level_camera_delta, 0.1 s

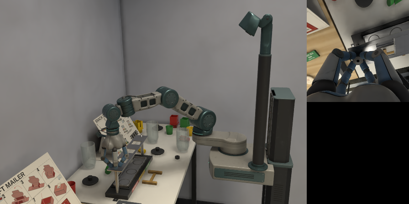R -208 674 1288, 0 100 0, 98 0 19, 21, tips 0 -20 157, 21 0 157, 0 20 157, -20 0 157. Base. Camera 851, -1 28 96, 100 4 0

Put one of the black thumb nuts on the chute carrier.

R500501500500524500485t500518491i470500482m500471483r529500482 B500500500
